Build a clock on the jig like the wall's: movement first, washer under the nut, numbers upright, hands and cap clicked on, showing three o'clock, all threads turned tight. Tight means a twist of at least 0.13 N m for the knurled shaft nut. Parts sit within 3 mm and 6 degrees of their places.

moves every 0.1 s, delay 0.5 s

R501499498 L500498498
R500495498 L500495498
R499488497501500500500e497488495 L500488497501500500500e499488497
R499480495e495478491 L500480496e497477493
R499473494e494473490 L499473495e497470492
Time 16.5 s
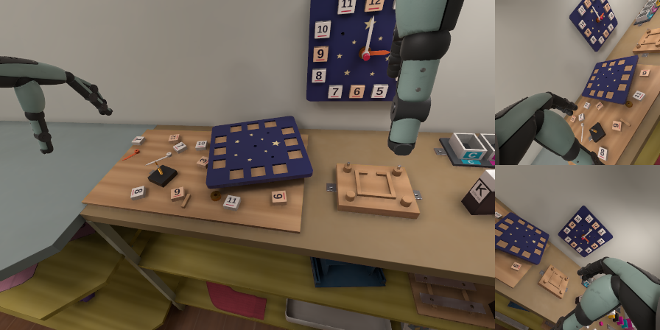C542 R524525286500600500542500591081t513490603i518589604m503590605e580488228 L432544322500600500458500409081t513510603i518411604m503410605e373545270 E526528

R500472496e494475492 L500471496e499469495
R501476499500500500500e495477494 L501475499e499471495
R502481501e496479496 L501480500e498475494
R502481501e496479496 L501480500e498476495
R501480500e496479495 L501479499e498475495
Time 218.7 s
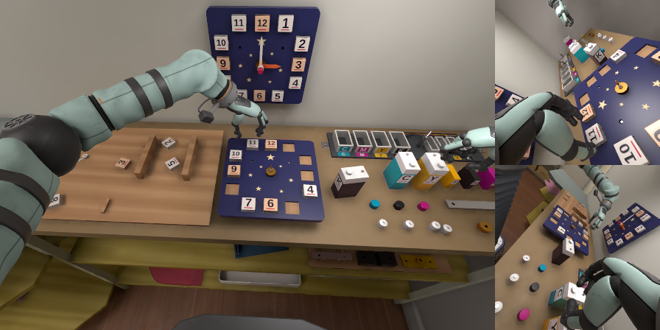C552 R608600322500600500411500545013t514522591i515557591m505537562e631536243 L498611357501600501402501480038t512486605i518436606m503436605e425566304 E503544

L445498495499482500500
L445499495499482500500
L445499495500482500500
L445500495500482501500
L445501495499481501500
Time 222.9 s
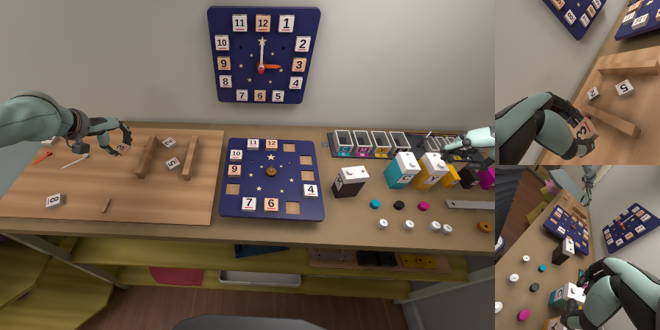C552 R608600322500600500411500545013t514522591i515557591m505537562e632536244 L420614350500600501455501411027t512481604i518442605m503441605e374551267 E503544

L552499492500514500500
L553499492500514499500
L552498492500514499500
L552498492500514499500
L552499492500514499500e532506526
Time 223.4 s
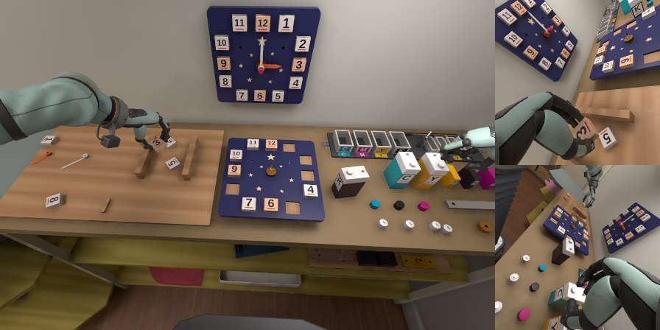C552 R608600322500600500411500545013t514522591i515557591m505537562e631536244 L447608346500600500432500427027t512481604i518442605m503441605e380553276 E503544

L552499492500514500500
L551498492501514500500
L551498492501514499500
L551498492500514499500
L551499492500514499500
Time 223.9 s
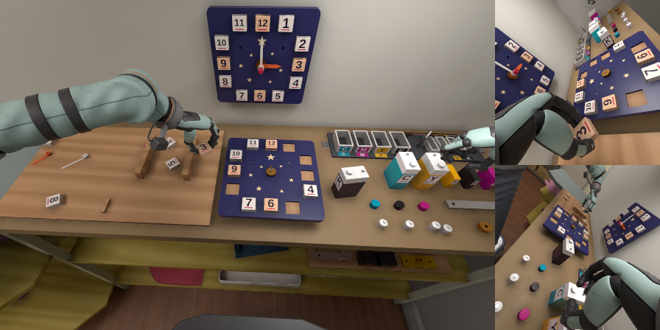C552 R608600322500600500411500545013t514522591i515557591m505537562e631536244 L476609342500600500415500447027t512481604i518442605m503441605e393558290 E503544

L551500492500514499500
L551501492500514499500
L550504492501514500500
L546508493501513500500
L538514494501511499500
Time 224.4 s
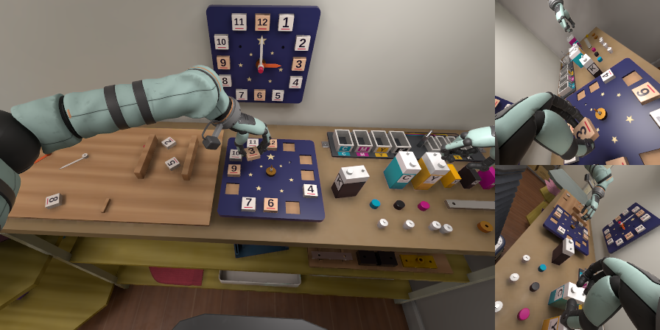C552 R608600322500600500411500545013t514522591i515557591m505537562e631536243 L505608339500600500404500472027t512481604i518442605m503441605e414561302 E503544

L526519495501509499500
L512522497501506499500
L503517499
L499507499
L499500499500500500500
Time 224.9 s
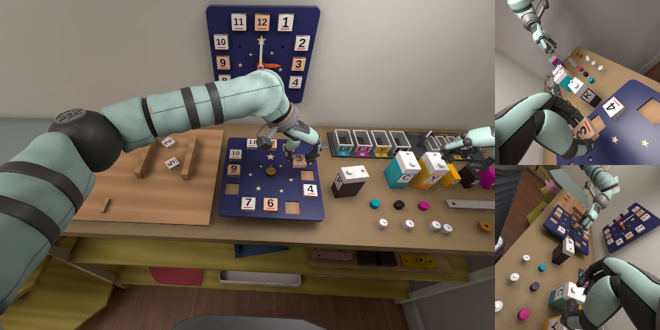C552 R608600322500600500411500545013t514522591i515557591m505537562e631536243 L532612335499600499400499498027t512481604i518442605m503441605e441565306 E503544

hold
L499498499
L498499499501500499500
L498501498502500498500
L498503498
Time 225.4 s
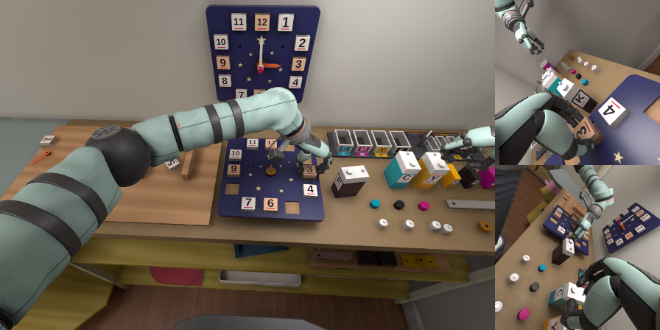C552 R608600322500600500411500545013t514522591i515557591m505537562e631536243 L538620334500600500400500506027t512481604i518442605m503441605e450572304 E503544

L498503498
L499502499
L499502499
L499502499t502486497m500505498
L499500499
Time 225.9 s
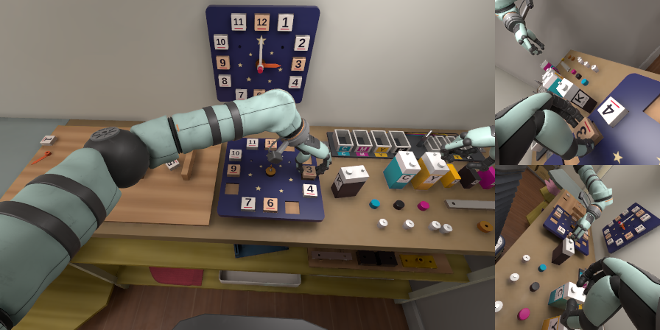C552 R608600322500600500411500545013t514522591i515557591m505537562e631536243 L538621334502600501400502506027t512481604i518442605m503441605e449572304 E503544

L499498499
hold
hold
hold
hold
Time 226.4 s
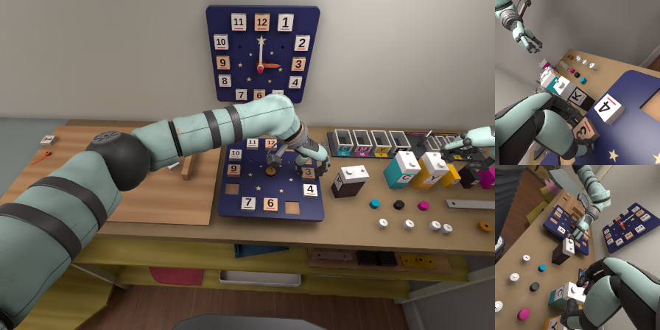C552 R608600322500600500411500545013t514522591i515557591m505537562e631536243 L538623334502600501400502506027t512481604i518442605m503441605e449574304 E503544

L498498499
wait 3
Lt501493498i500505499m500502499
Lt500501500i500501500m500501500
Li500499500m500499500
Lt500501500i500498500m500498500
Lt500502500i500497500m500497500
Lt500502500i500497500m500497500
Lt500504500i500497500m500497500
Lt500502500i500497500m500497500
hold
hold
L498492498
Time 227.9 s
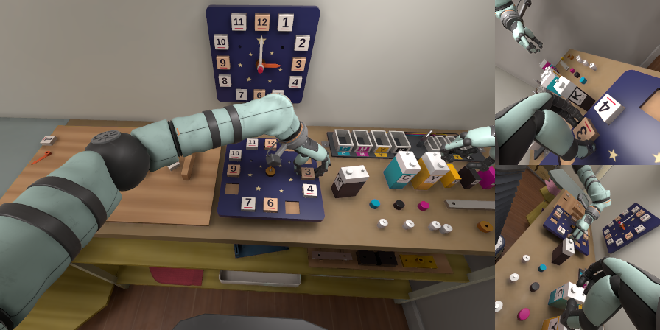C552 R608600322500600500411500545013t514522591i515557591m505537562e631536243 L538623334502600501400502506032t513484604i518439605m503439605e449574304 E503544

L497482498500502500500
L490476496500505500500
L477473492500509500500
L465477488500512500500
L457485485500514500500e465493501
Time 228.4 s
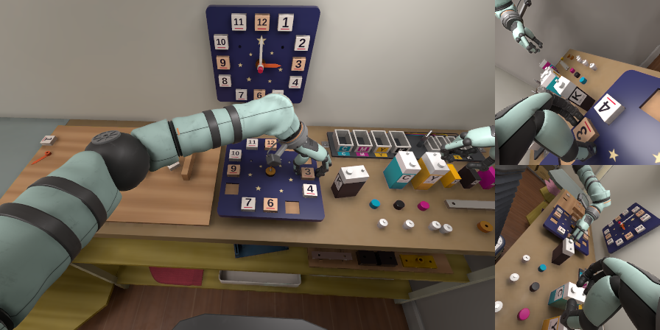C552 R608600322500600500411500545013t514522591i515557591m505537562e631536243 L538623334502600501400502506038t513486604i518436605m503435605e449574304 E503544

L453491484499515500500e463497497
L452495484499515501500
L453498484499514501500
L454500484499514501500
L457501485499514501500
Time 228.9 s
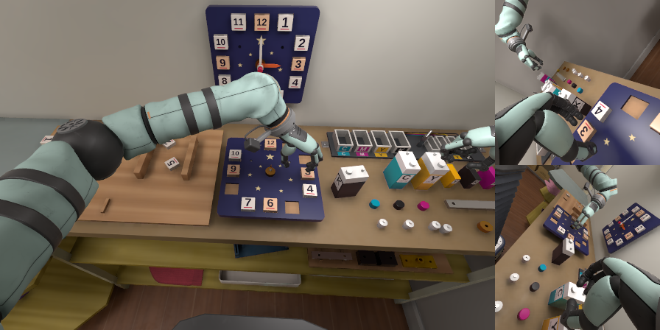C552 R608600322500600500411500545013t514522591i515557591m505537562e631536243 L527611330502600502402502521038t513486604i518436605m503435605e440569305 E503544

L461503486499512501500
L470507489499509501500
L482513494499506500500
L491512497500503500500
L497506498
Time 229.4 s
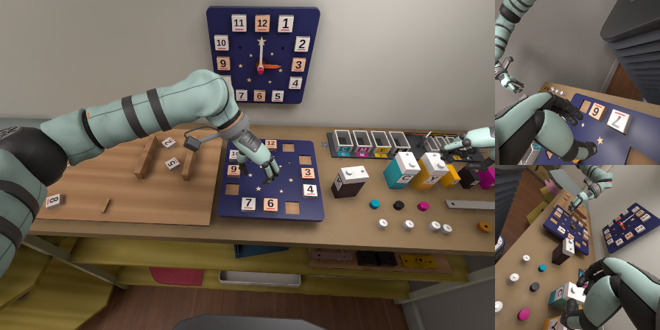C552 R608600322500600500411500545013t514522591i515557591m505537562e631536244 L502610322502600501411501546038t513486604i518436605m503435605e419569302 E503544

hold
hold
L499498499
B501503500
B502511500
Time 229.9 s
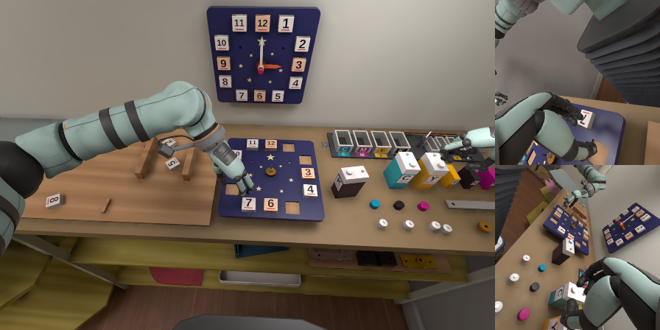C552 R608600322500600500411500545013t514522591i515557591m505537562e631536244 L491616319502600500417501556038t513486604i518436605m503435605e410572298 E503544

B504523500
B507534499
B509544499
B510553500
B511559500
B512562499
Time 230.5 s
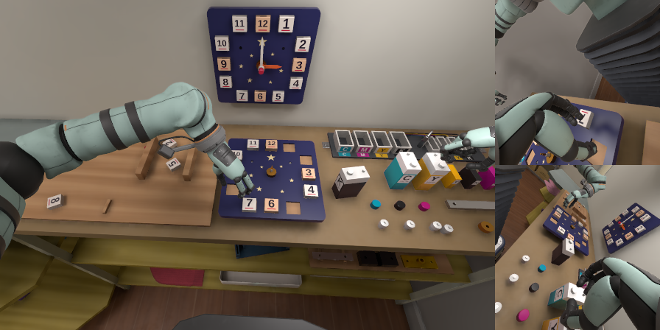C552 R608601322500600501411499545013t514522591i515557591m505537562e630536244 L490616319501600501417500556038t513486604i518436605m503435605e408572298 E503544

B513562499
B513561499
B511557499
B510551500
B508542500
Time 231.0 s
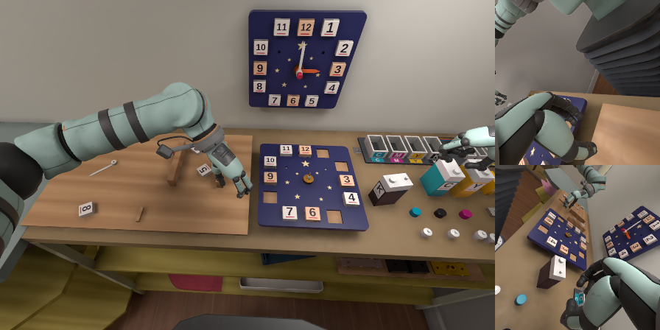C552 R608600322500600500411500545013t514522591i515557591m505537562e631536244 L490616319501600500417501556038t513486604i518436605m503435605e409572297 E503544

B506532500
B504521500
hold
hold
hold
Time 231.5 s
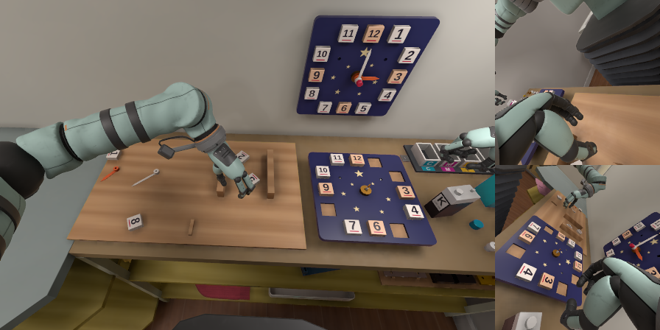C552 R609600322500600500411500545013t514522591i515557591m505537562e632536243 L492616318502600500417501556038t513486604i518436605m503435605e411572297 E503544

hold
hold
hold
hold
Re501507502
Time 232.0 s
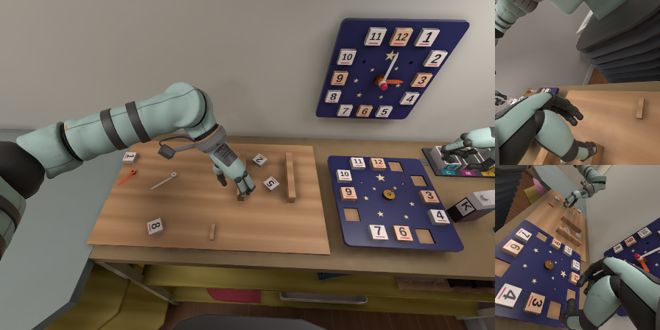C552 R609600322500600500411500545013t514522591i515557591m505537562e632536243 L492616318502600500417501556038t513486604i518436605m503435605e411572297 E503544

Re503514499
Re503515499
Re502512500
Re502514501
Re503517500
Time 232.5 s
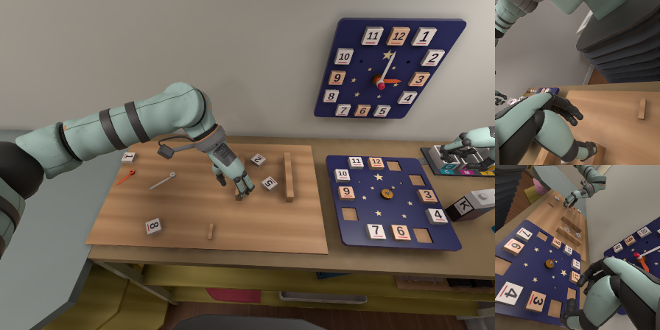C552 R608600322500600500411500545013t514522591i515557591m505537562e632536244 L491616319501600500417501556038t513486604i518436605m503435605e410572297 E503544

Re502519499 Le501500500
hold
Re500508502
hold
hold
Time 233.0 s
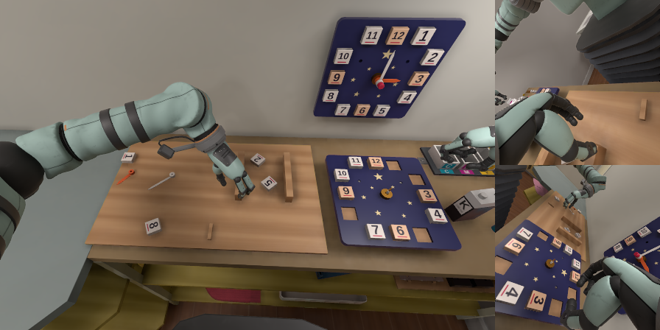C552 R608600322500600500411500545013t514522591i515557591m505537562e632542242 L491616319501600500417501556038t513486604i518436605m503435605e410572298 E503544

hold
R499489499 L495491498500502500500
R501480499 L488484495500504500500
R509474498 L474487491500507500500
R519472498 L461493487500511500500
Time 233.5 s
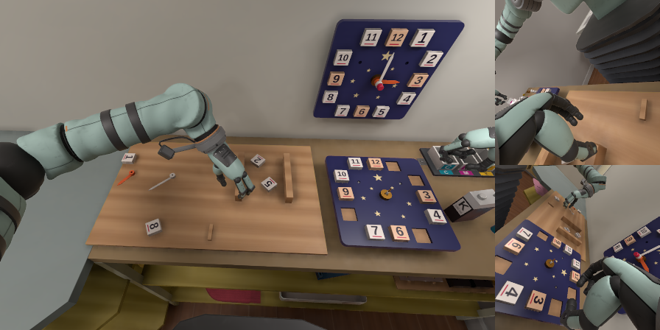C551 R608601322500600500411500545013t514522591i515557591m505537562e633548242 L491616319501600500417501556038t513486604i518436605m503435605e410572298 E503544

R529478499 L454496485500513500500
R537486500 L452498484499514500500
R541493500 L452500484499515501500
R542499500 L453502485500515501500
R541505499 L453505485500514501500
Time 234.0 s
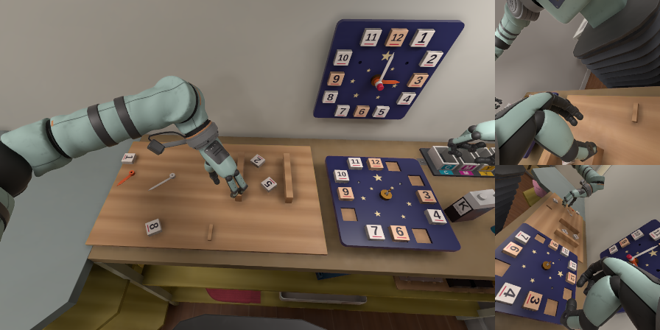C551 R610594322500600500411500545013t514522591i515557591m505537562e633546241 L485612317501600501421501561038t513486604i518436605m503435605e405569296 E503544

R536510499e496518521 L455509485499514501500
R526516499e495524517 L463515487499513501500
R517521499e496523515 L472521490499511501500
R509521499e496519509 L483522494500507501500
R502518499e497518504 L493520497500504501500
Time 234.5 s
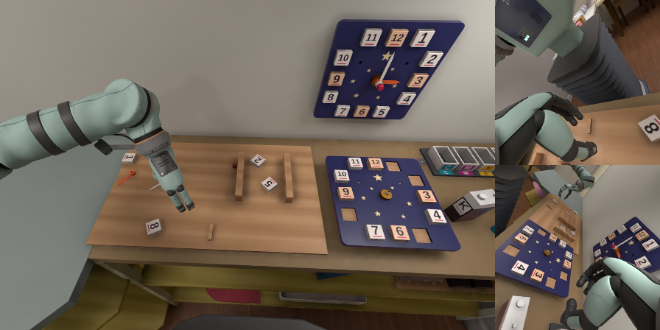C551 R631588323499600501411499545013t514522591i515557591m505537562e632547245 L460612309502600501440500580038t513486604i518436605m503435605e390565286 E503544

R500510498 L498512499
L499504499500501500500
hold
R498498499
L500500499
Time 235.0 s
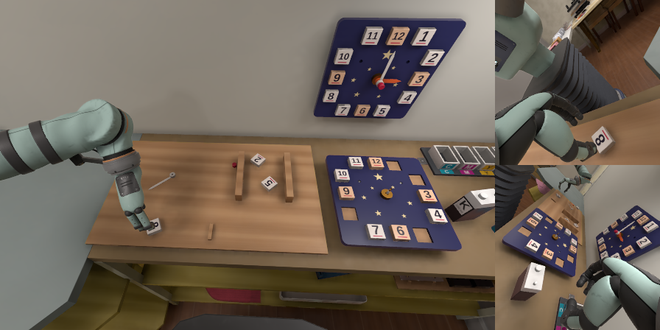C552 R644597322499600500411499545013t514522591i515557591m505537562e630557252 L443621303501600500457500590038t513486604i518436605m503435605e383566278 E503544

L501509499
L502518499
L502518499
L500514499
L500507499501499500500
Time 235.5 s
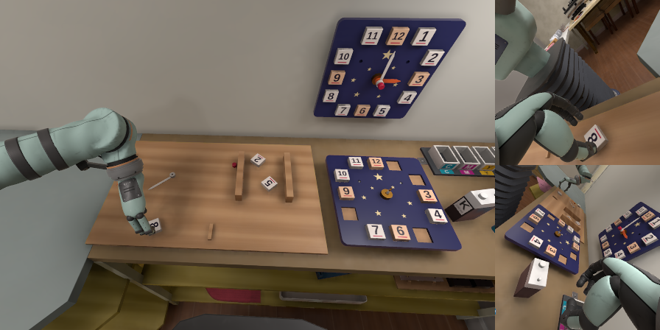C552 R644600322500600500411500545013t514522591i515557591m505537562e630559252 L443624303500600500459500591038t513486604i518436605m503435605e383568278 E503544

hold
hold
Lt500497500i500503500m500503500
Lt500494500i500505500m500505500
Lm500505500
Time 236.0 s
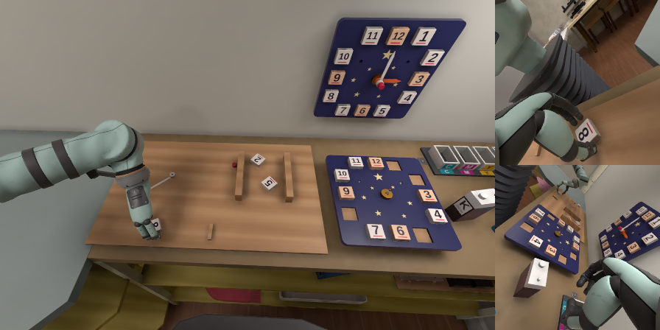C552 R644600322500600500411500545013t514522591i515557591m505537562e630559252 L444632303500600499459501591038t513486604i518436605m503435605e385573278 E503544

Lt500495500i500505500m500505500
Lt500501500i500503500m500505500
Lt500496499m500501499
Lt501490498i499505499m500502499
L499499499t501484496i499507498
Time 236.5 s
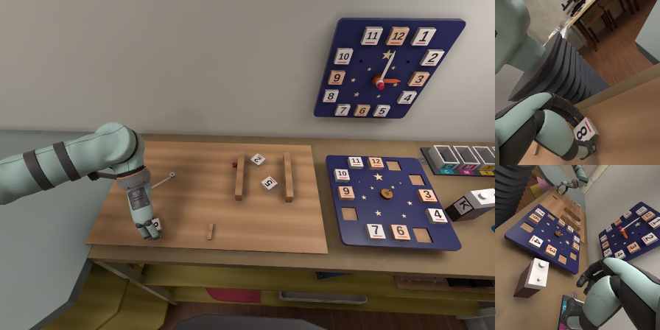C552 R644600322500600500411500545013t514522591i515557591m505537562e630559252 L444633303500600500458500591032t513483604i518439605m503439605e385574278 E503544

L499497499t501486497m500503499
L501487499500499500500t501486497i500509498m500505499
L505476499500497500500t501487497
L518471499500492500500
L532471500500488500500
L543478501500486500500
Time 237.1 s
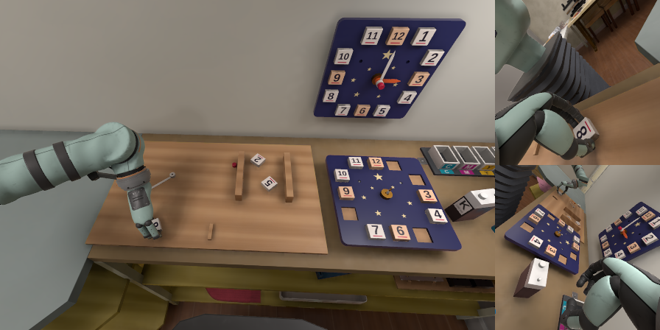C552 R644600322500600500411500545013t514522591i515557591m505537562e630559252 L444633303500600500459500591028t513481604i518441605m503440605e385574278 E503544

L549486502500486500500
L552492502500486499500
L553496501500486499500
L552498501500486499500
L552499501501486499500
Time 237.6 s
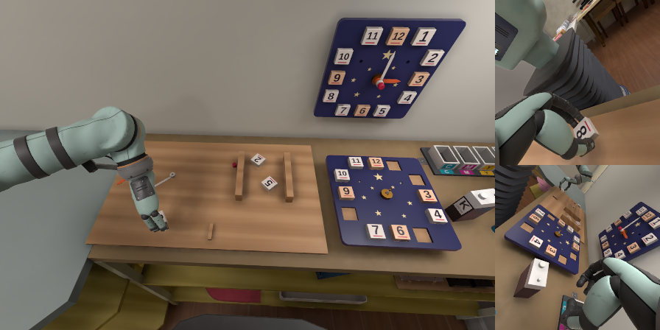C552 R644600322500600500411500545013t514522591i515557591m505537562e630559252 L452621304500600500449499586027t513480604i518441605m503441605e386569281 E503544

L553499501501485499500
L553499501500485499500
L553499501500486499500
L552499501501486499500
L552499501501485499500
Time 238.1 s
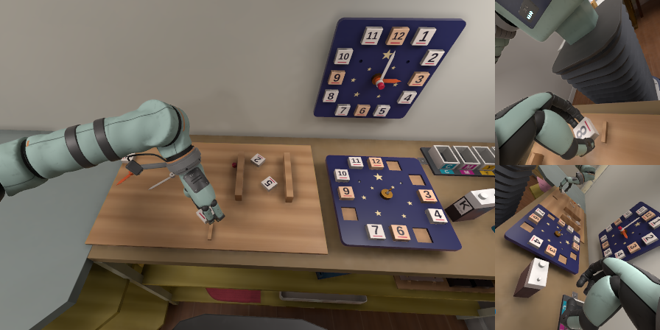C552 R644600322500600500411500545013t514522591i515557591m505537562e630559251 L480617305499600500428499570027t513480604i518441605m503441605e400573292 E503544

L552499501501485499500
L553499502501486499500
L553499501501486499500
L553499501501485499500
L551499501502486499500
